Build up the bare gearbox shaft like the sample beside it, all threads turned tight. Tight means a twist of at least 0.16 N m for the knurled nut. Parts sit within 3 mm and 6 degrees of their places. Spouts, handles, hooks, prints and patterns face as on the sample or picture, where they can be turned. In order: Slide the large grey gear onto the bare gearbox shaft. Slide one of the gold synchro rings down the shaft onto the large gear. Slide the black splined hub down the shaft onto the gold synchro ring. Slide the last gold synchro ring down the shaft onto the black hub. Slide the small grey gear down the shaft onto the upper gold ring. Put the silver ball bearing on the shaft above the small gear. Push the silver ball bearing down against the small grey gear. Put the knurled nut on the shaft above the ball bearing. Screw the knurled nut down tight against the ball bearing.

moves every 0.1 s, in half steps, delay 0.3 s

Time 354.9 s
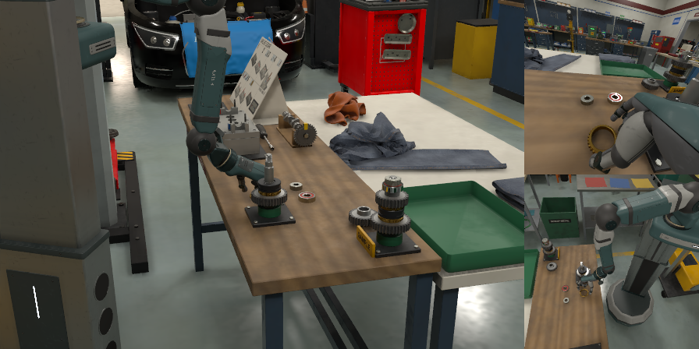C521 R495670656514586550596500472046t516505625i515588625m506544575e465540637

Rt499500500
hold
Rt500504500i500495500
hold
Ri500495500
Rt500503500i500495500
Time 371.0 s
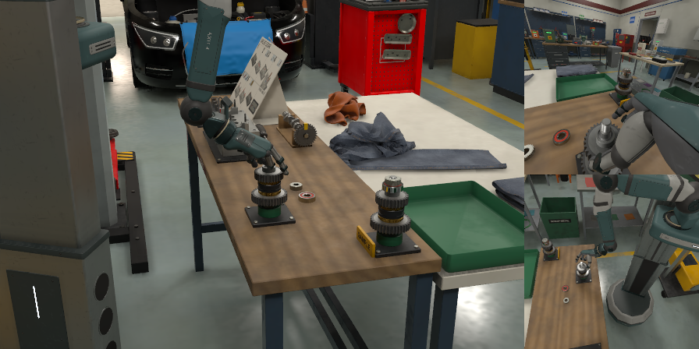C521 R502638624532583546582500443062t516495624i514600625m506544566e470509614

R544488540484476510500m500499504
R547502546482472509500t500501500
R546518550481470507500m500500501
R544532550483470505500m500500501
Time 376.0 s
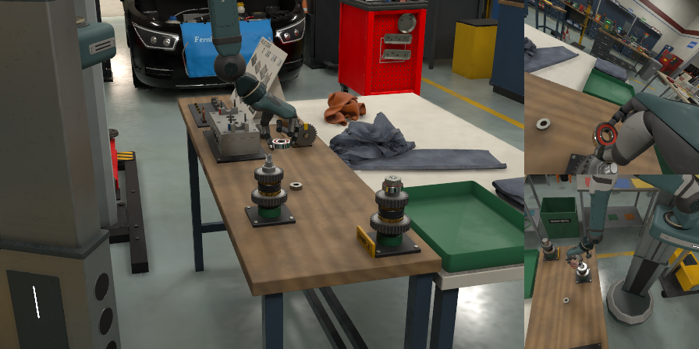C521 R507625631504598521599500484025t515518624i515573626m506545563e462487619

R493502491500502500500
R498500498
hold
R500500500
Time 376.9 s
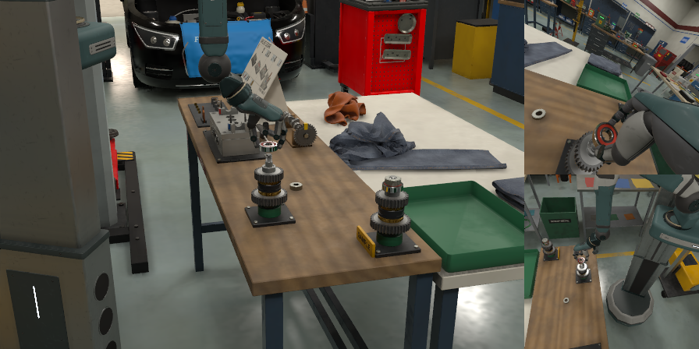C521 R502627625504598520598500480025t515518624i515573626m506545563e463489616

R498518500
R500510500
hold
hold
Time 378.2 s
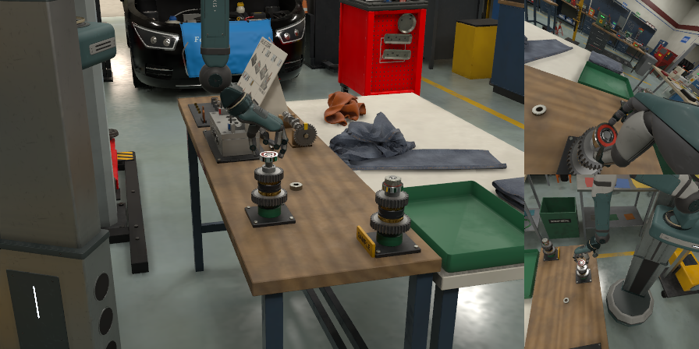C521 R502631626504598520598500480034t515513624i515579626m506544564e464492616

R500496500t500501500i500499500m500501504
Rm500501503
hold
Rt500506500i500494500
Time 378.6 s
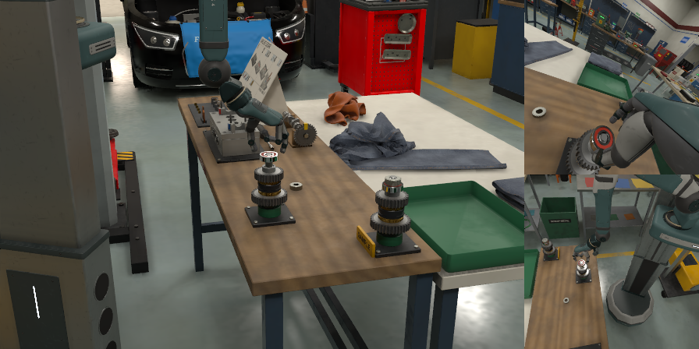C521 R502628625504598520598500480036t515512624i515582626m506543572e463490616

Rt500512500i500488500
Ri500488500
Rt500510500i500494500
Rt500502500i500495500
Rt500502500
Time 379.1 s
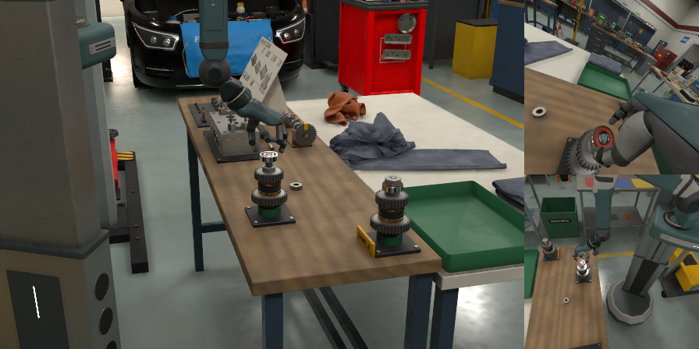C521 R502628625504598520598500480024t515519624i515573626m506543574e463490616

Rt500503499i500494499
Rt501517496i502482495m500500498
R500500500498498500500t500505499i500494498m500501500
R500500502492490501500t500498501i500505501m500500501
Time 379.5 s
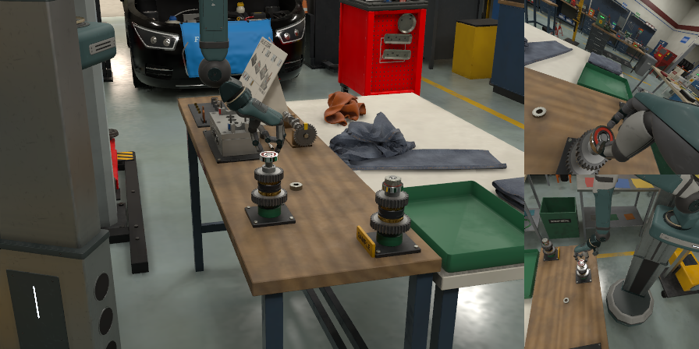C521 R502628625504598520598500480016t515525624i515567626m506543574e463490616

R502500502486480502500
R501500504481474503500i499507502
R501500504479470503500
R499500504480472501500
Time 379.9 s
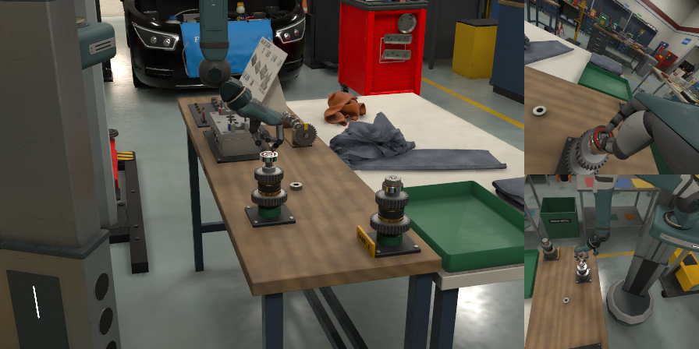C521 R502628626503599517599500485008t515530624i516562625m506544574e463489617

R499500504484476499500
R500500502490486498500
hold
hold
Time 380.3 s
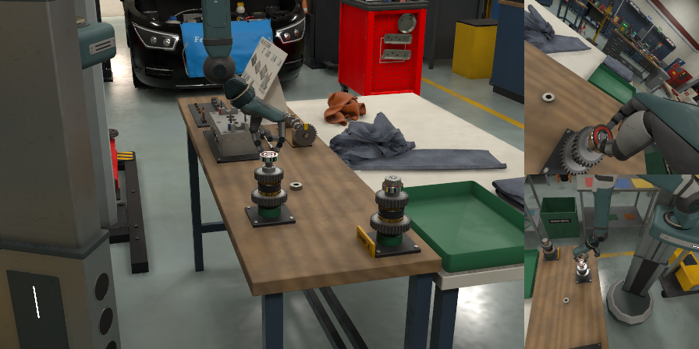C521 R502628626500600503600500506012t515528624i515566626m506543575e463488618

R500512502
R500524502
R500532500
R500544500i500501500
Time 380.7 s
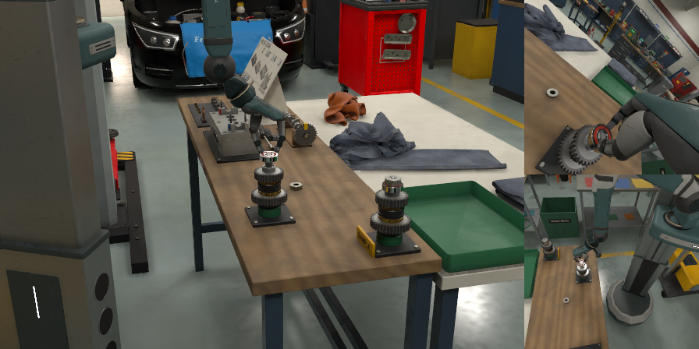C521 R502628626500600500600500510012t515528624i515566626m506543575e463489618

R498554500
R498556500
R496552499t500502500
R496554499i500502501
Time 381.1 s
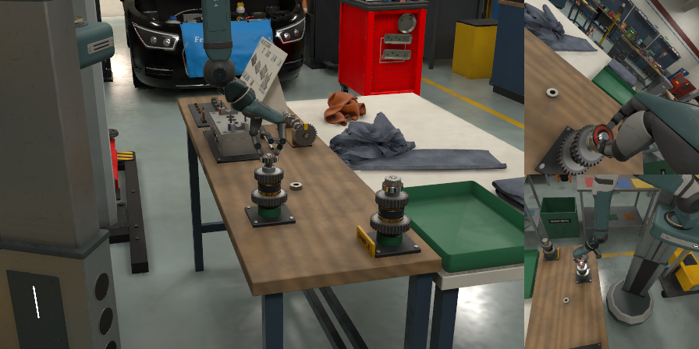C521 R502632626501600500599499510013t515526624i515565625m506543575e465493618

Rt501510498i501492498m500500498
R510504502500500502500t503519495i503482495m500500497
Rt504526492i504476491m500500497
Ri503483493m500500497
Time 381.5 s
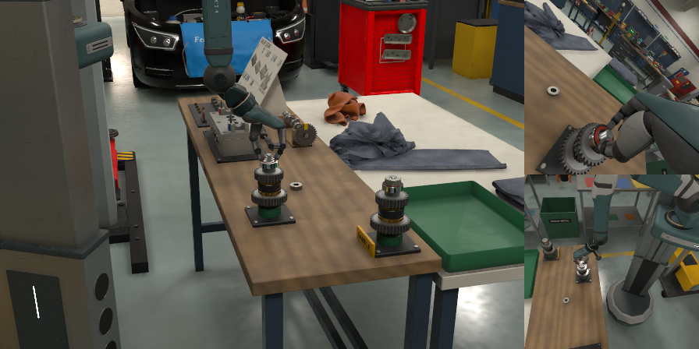C521 R502634626501600500600499510012t514527623i515565625m506543575e465494619

R502504498t503524492i502487494m500500497
Rm500500497
R507504507502500498500t502514496i502491497m500500499
R512506526506502499500t500502499i500498499m500500501
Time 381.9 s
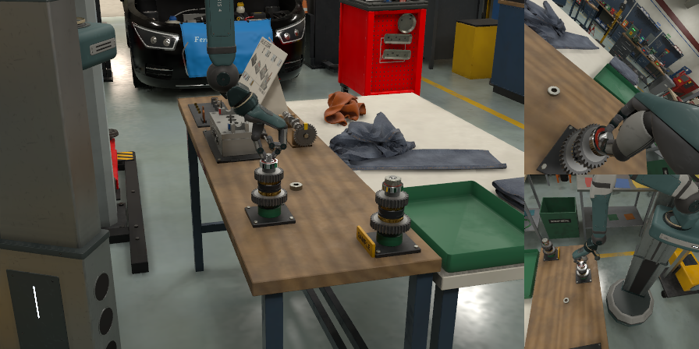C521 R503634627499600500600500510003t515531623i517554622m506544571e465493619

R519510546512508500500t501498500i500502500m500500502
R528522562520514499500t501495500i499508501
R526532565524518500500t502488501i499513502m500500501
R524546561527522498500t510484502i499520503m500500502
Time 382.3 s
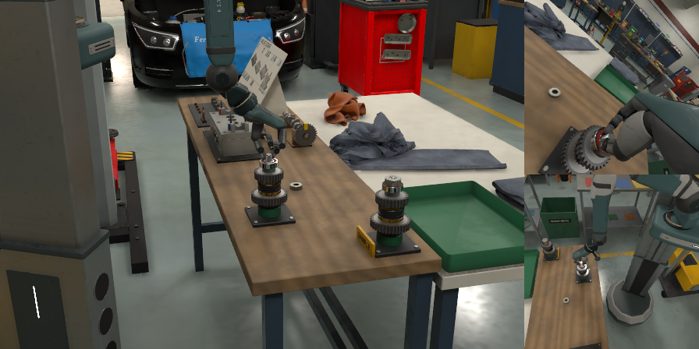C521 R504634630500600503600500509000t514533622i517551621m507544570e465494621

R527554557529524497500t509488502i499519503
R525540547527524496500t502493501i499513502m500500502
R518536539527524496500i499507501m500500502
R516538537527524494500t499501500
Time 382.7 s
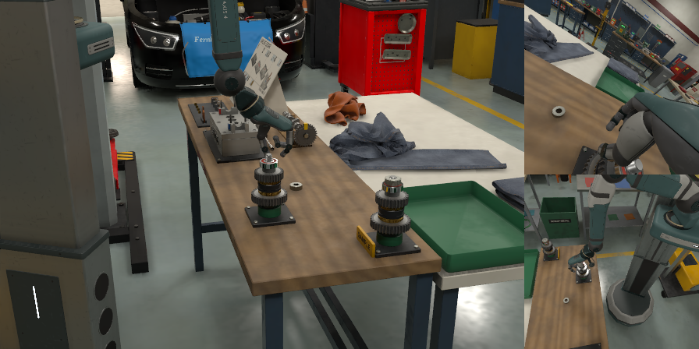C521 R509640643501598520600500495023t515518624i516569624m507544572e467504628

R520542538528522492500
R522544540528520492500
R518542538526516492500
R515536533519512493500
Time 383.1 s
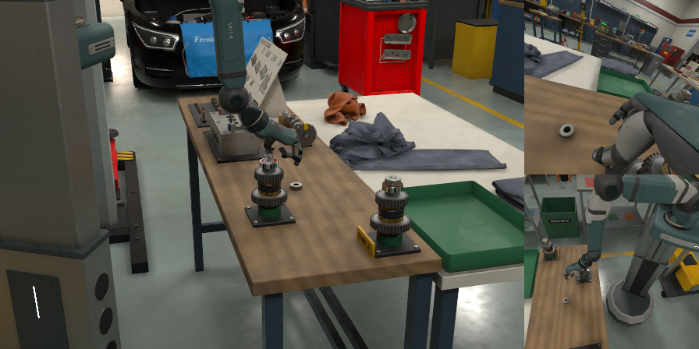C521 R514648652509592538597500477032t516514624i515579625m507544574e468516632

R510528524513506494500
R506514513
hold
hold
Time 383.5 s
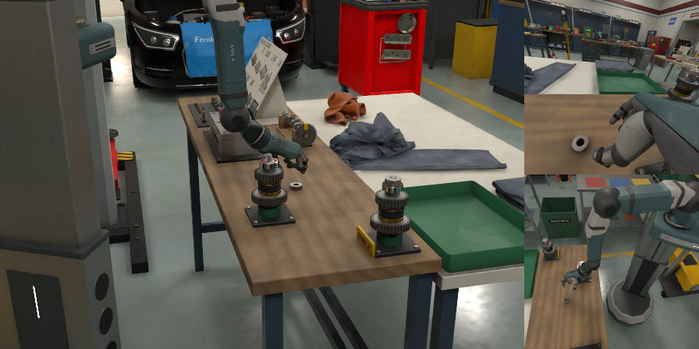C521 R518656660517584552595500468032t515514624i515579625m507544574e467528636

hold
hold
R504516511500498500500
R506532523500496500500
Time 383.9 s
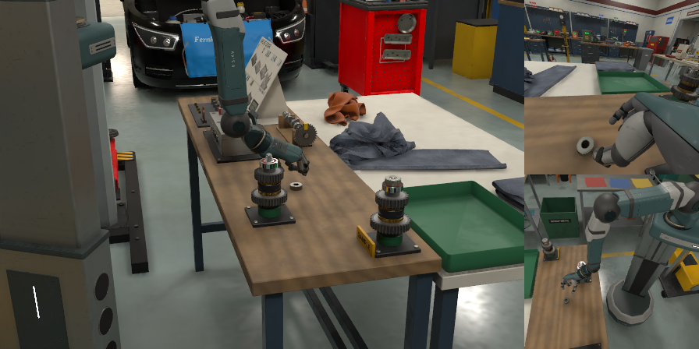C521 R518657661519583553594500467032t515514624i515579625m507544574e467529636

R507546532500494500500
R508548536500494500500
R507542530
R504532523500496500500
